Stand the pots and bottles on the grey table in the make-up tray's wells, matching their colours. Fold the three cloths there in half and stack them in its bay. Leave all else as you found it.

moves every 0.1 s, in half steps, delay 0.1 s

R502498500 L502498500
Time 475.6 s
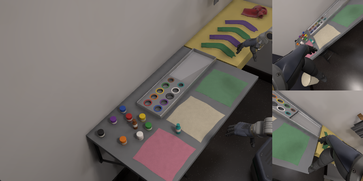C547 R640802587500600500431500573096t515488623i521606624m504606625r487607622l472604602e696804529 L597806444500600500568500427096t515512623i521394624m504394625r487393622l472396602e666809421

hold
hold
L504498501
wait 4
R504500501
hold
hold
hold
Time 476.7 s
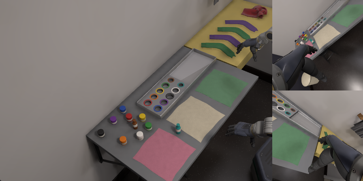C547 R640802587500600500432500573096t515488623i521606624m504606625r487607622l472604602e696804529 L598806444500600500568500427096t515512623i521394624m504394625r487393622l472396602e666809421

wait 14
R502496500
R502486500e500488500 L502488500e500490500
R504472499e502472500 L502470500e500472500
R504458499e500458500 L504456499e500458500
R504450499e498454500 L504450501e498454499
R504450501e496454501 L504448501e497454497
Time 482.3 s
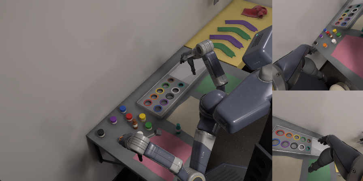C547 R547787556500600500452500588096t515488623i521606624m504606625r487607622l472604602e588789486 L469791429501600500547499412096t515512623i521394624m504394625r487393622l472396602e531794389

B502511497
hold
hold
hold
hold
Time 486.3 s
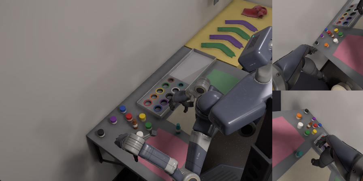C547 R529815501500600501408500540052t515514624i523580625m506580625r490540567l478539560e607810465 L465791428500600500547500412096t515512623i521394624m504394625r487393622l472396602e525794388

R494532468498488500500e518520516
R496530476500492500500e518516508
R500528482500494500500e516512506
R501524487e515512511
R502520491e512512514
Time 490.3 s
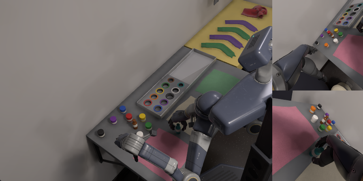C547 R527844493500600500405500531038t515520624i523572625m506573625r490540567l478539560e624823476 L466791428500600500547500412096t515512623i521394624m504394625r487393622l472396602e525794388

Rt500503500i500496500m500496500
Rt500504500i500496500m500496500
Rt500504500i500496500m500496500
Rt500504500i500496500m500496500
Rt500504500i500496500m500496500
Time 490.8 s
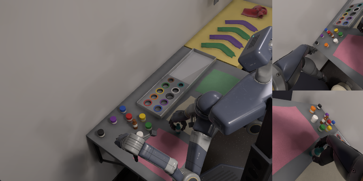C547 R527844493500600500405500531027t515525624i523567625m506567625r490540567l478539560e624823476 L466791428500600500547500412096t515512623i521394624m504394625r487393622l472396602e525794388

Rt500504500i500495500m500496500
Rt500499500i500501500m500496500
R502500500i500501500m501496500
Rt500504499i500497499m501500500r500500499
Rt500511498i500494499m500499499r500500498l501500498
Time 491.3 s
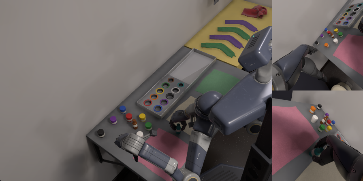C547 R527844493500600500405500531024t515525625i523566626m506562625r490540567l478539560e623823476 L466791428500600500547500412096t515512623i521394624m504394625r487393622l472396602e525794388

Ri500494499m500498499r500500497
Rt501511498i499494499m499496499r500500497l501501497
Ri499493498m500495498r500500497
Rr500500497l501500497
Rt502511497r500500497l500500498
Rr500500497l500500498
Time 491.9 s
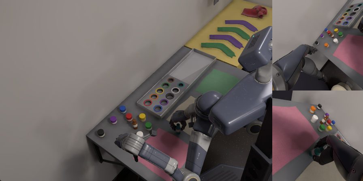C547 R527844493500600500405500531021t515527624i524564626m506563625r490540562l479540556e623823476 L466791428500600500547500412096t515512623i521394624m504394625r487393622l472396602e525794388

Rt502512497r500500497l500500498
Rl500501498
R502498500t502513497r500501497l500501498
R502492500i498493498l500501498
R502486500
R502482500m499495498r500501499l500501499
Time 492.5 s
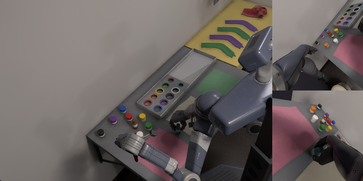C547 R527844493500600500405500531021t515528624i524564626m507563625r490541557l478541552e623823476 L466791428500600500547500412096t515512623i521394624m504394625r487393622l472396602e525794388

R502480500i499492498
R502476500t502514496r500502499
R502472501
R503468503
R501462504i499491497r499501500
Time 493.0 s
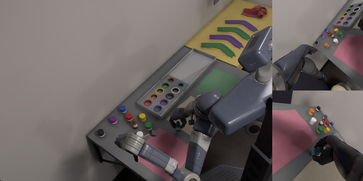C547 R527838493500600500405500531021t516528624i524565626m506563625r490542556l478542551e621822475 L465791428500600500547500412096t515512623i521394624m504394625r487393622l472396602e525794388

R502458510500504500500
R506454517500506500500
R508456531500506500500
R509462545500508500500
R511474561500510500500
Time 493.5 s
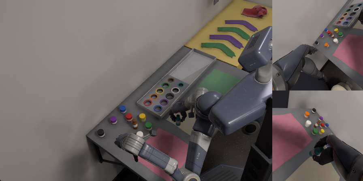C547 R528827497500600500406500534021t516528624i524564625m506563625r490543556l478542551e615819474 L465791428500600500547500412096t515512623i521394624m504394625r487393622l472396602e525794388

R513484571500510500500e482490509
R515492579500510500500e484492512
R514498583500512500500e484494518
R515500587500512500500e483496523
R516498589500512500500e481494523
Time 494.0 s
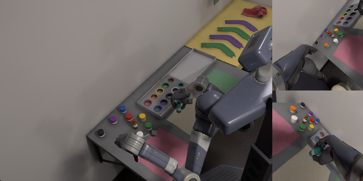C547 R531823517500600500410500544020t516528624i524564625m506563625r490543556l478542551e610817478 L466791428500600500547500412096t515512623i521394624m504394625r487393622l472396602e525794388

R516498591502512501500e480492526
R517500593502512501500
R517500593500514500500
R516498591500514500500
R517498586500512500500
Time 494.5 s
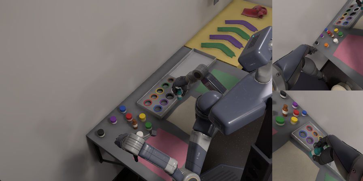C547 R535823542500600500416500554020t516528624i524564625m506563625r490543556l478542551e604814486 L465791428500600500547500412096t515512623i521394624m504394625r487393622l472396602e525794388

R516498583500512502500
R515498579502512501500
R514498575502510500500
R513500569500508500500e480480530
R511504563500508502500
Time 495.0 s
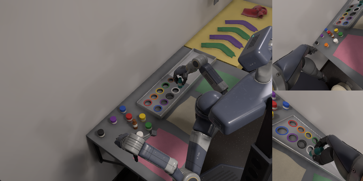C547 R538823565500600500422500563020t516528624i524564625m506563625r490543556l478542551e599810496 L465791429500600500547500412096t515512623i521394624m504394625r487393622l472396602e525794388

R511508555
R511514547
R509520535
R506524525
R506526515
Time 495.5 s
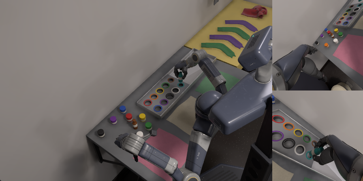C547 R540827580500600500425500566020t516528624i524564625m506563625r490543556l478542551e597807504 L465791429500600500547500412096t515512623i521394624m504394625r487393622l472396602e525794388

R504524507
R502520501
R502516500
R502516500
R502514500
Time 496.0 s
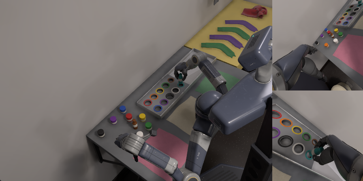C547 R541833582500600500425500566020t516528624i524564625m506563625r490543556l478542551e599808504 L465791428500600500547500412096t515512623i521394624m504394625r487393622l472396602e525794388

hold
hold
hold
hold
R504500499
R505502497500500498500
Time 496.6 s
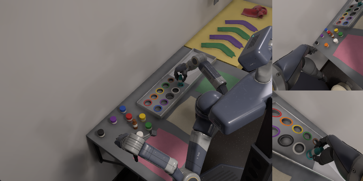C547 R541835582499600500425500566020t516528624i524564625m506563625r490543556l478542551e599809504 L465791428500600500547500412096t515512623i521394624m504394625r487393622l472396602e525794388

R505504497
R504506499
R504508499
R504508499
R502508500
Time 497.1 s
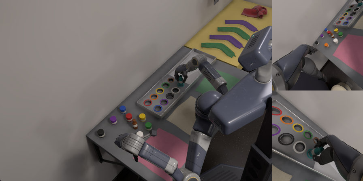C547 R541837582500600500425501566020t516528624i524564625m506563625r490543556l478542551e600810504 L465791429500600500547500412096t515512623i521394624m504394625r487393622l472396602e525794388

R502508500
R502510500
R502512500
R504512499i498490497
R504510499
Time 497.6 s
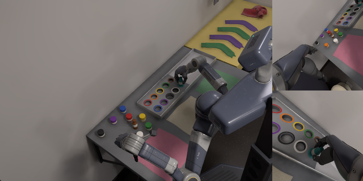C547 R541840582501600500425501566020t516528624i524564625m506563625r490543556l478542551e601811504 L465791428500600500547500412096t515512623i521394624m504394625r487393622l472396602e525794388

R502508500
R502508500
R502508500
R502506500
hold
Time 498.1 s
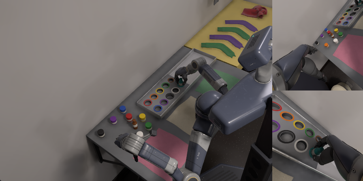C547 R541843582500600500425500566021t516528624i524564625m506562625r490543556l478542551e602811504 L465791428500600500547500412096t515512623i521394624m504394625r487393622l472396602e525794388

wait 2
Rt501507498i499495499m500498499
Rt500501500i500500501m500500501
Rt500499500i500502500m500502500
R503502497t500497500i500503500m500503500
Rt500496500i500504500m500504500
Rt500493500i500508500m500509500r500499502l500499501
R502498500t500491500i500510499m500512500r500500504l500500503
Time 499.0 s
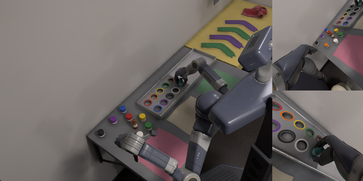C547 R541843582501600500425501566027t515525624i524567626m506565625r490543556l478542551e602812504 L465791429500600500547500412096t515512623i521394624m504394625r487393622l472396602e525794388

Rt500493500i500508499r500499504l500499504
Rr501497504
Rt500499500r500498504l501498505
Rr500499504l501498503
Rr500501503l501499503
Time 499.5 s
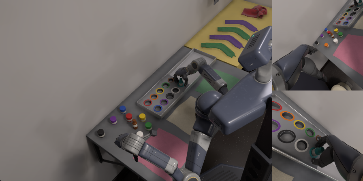C547 R541843582500600500425501566046t515516624i524577625m506577625r490540562l478540556e602812504 L465791428500600500547500412096t515512623i521394624m504394625r487393622l472396602e525794388

R502494500m501500500r500500502
R502490500r500500502l500500501
R502484500
R504480499e491492496
R504476499
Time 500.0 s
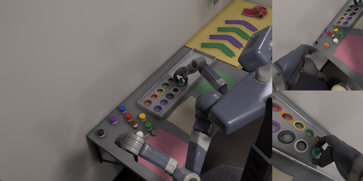C547 R541841582500600500425501566046t515516624i524577625m507577625r490540566l478539559e601811504 L465791428500600500547500412096t515512623i521394624m504394625r487393622l472396602e525794388

R502472500
R502466500
R502458500
R504452499
R504446499
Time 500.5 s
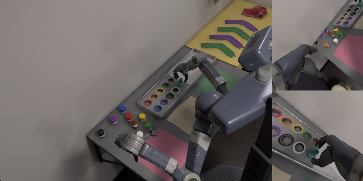C547 R541833582500600500425500566046t515516624i524577625m507577625r490540566l478539559e599808504 L465791429500600500547500412096t515512623i521394624m504394625r487393622l472396602e525794388

R513440501
R525436502
R544444504
R565460505e499498504
R582474509e507506504
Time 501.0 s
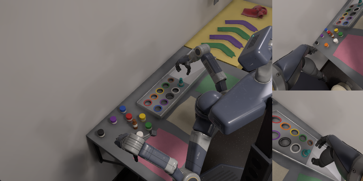C547 R546818582500600500425500566046t515516624i524577625m507577625r490540566l478539559e595805507 L465791428500600500547500412096t515512623i521394624m504394625r487393622l472396602e525794388

R593486508e515512509
R595492510500498500500e518514514
R597492509e517512518
R597492509500498500500
R595492510
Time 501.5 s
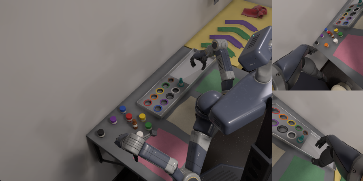C547 R571813585500600500424500565046t515516624i524577625m507577625r490540566l478539559e599808509 L466791429500600500547500412096t515512623i521394624m504394625r487393622l472396602e525794388

R593492510500498498500
R591492510
R584492508498498500500
R578494508e510494531
R572494507500498500500
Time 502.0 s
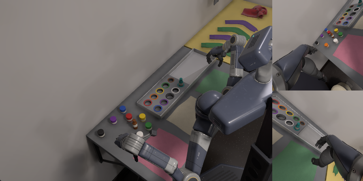C547 R595811587500600500423500564046t515516624i524577625m507577625r490540566l478539559e605809518 L466791429500600500547500412096t515512623i521394624m504394625r487393622l472396602e525794388

R565494507
R559496504
R552496504
R544496504e506490523
R538494505e478470520
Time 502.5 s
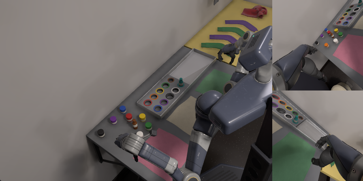C547 R612810589500600500422500563046t515516624i524577625m507577625r490540566l478539559e608808525 L465791429500600500547500412096t515512623i521394624m504394625r487393622l472396602e525794388

R532496503e458452514
R523498501500498500500e462456512
R521498501e476468512
R519498502e486476512
R515498501e491484506
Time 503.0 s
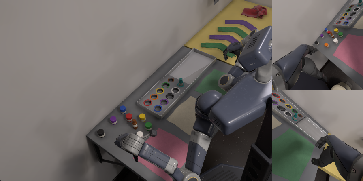C547 R620809590500600500422499562046t515516624i524577625m507577625r490540566l478539559e601799529 L465791428500600500547500412096t515512623i521394624m504394625r487393622l472396602e525794388

R508500500e497492503
hold
hold
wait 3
R503500497
hold
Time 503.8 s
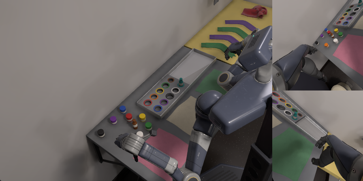C547 R621809590500600500422500562046t515516624i524577625m507577625r490540566l478539559e600797530 L465791429500600500547500412096t515512623i521394624m504394625r487393622l472396602e525794388

hold
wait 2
Li501500500r500508501l500501501
Li502500500m501500500r500538496l502520507
Lm502500500r502563471l505552499
Li502500500r502555450l507563471
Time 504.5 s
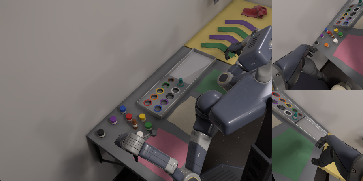C547 R621809590500600500422500562046t515516624i524577625m507577625r490540566l478539559e600797530 L465791429500600500547500412096t515512623i522395624m504394625r487418621l473407607e525794388

Lr502528451l505543452
Lr501505472l502514460
Ll501500484
Lr500499497l501500498
Lr500500498l501500498
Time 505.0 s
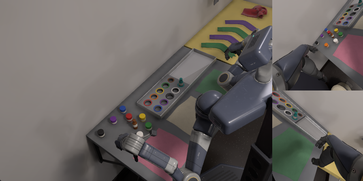C547 R621809590500600500422500562046t515516624i524577625m507577625r490540566l478539559e600797530 L465791429500600500547500412096t515512623i524395624m506394625r490460568l479461563e525794388

L505506497l500499497
L511516493500498500500
L514528488500496498500
L519540487497496497500
L525550486497494497500e534540514
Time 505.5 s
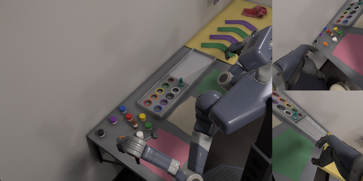C547 R621809590500600500422500562046t515516624i524577625m507577625r490540566l478539559e600797530 L467796427501600499548499413096t515512623i524395624m506394625r490460566l479461560e528796388

L532558486500494498500e543548522
L536562489500494498500e552550526
L540566494500494498500e556552534
L544566502500494498500e556554544
L545564507500492498500e559554554
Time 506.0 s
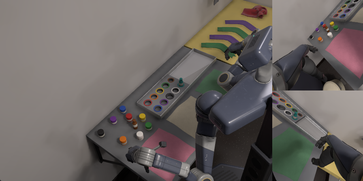C547 R621809590500600500422500562046t515516624i524577625m507577625r490540566l478539559e600797530 L476813424504600499553497415096t515512623i524395624m506394625r490460566l479461560e541809395

L545560516502492500500e557550564
L543552522503494503500e553548573
L538540530503494505500
L533530535504492507500
L526520537504492509500
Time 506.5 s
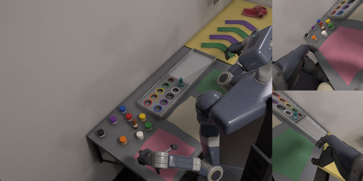C547 R621809590500600500422500562046t515516624i524577625m507577625r490540566l478539559e600797530 L487827431501600501559500419096t515512623i524395624m506394625r490460566l479461560e556823414

L517510537505490511500
L511500534503490514500
L504490532503490514500
L499484529503490514500
L496478524501490514500
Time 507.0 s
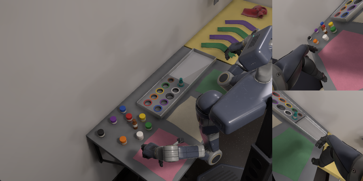C547 R621809590500600500422500562046t515516624i524577625m507577625r490540566l478539559e600797530 L490828441488599505566511426096t515512623i524395624m506394625r490460566l479461560e561829440

L494476518501488514500e488496569
L493476512503488514500e481494566
R502500500 L494476508503490512500e482492552
L495480505500494508500e484492537
L496484501499494506500e486492528
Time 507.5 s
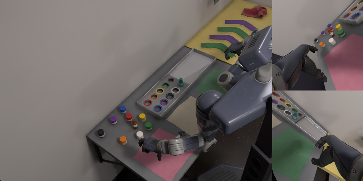C547 R621809590500600500422500562046t515516624i524577625m507577625r490540566l478539559e600797530 L487822445476597505571521433096t515512623i524395624m506394625r490460566l479461560e558828458

L498490499501496504500e492496518
L500494500500498502500e496498509
Le499500504
hold
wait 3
L501498498
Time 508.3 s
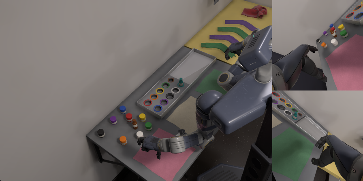C547 R622809590500600500422500562046t515516624i524577625m507577625r490540566l478539559e600797530 L486820445473596504572523435096t515512623i524395624m506394625r490460566l479461560e556827462

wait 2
L501500498
hold
L502498500t500496501i500507501m500504500
L499498504t500488501i500515501m500512500
L497498511t500489501i500514501m500512500
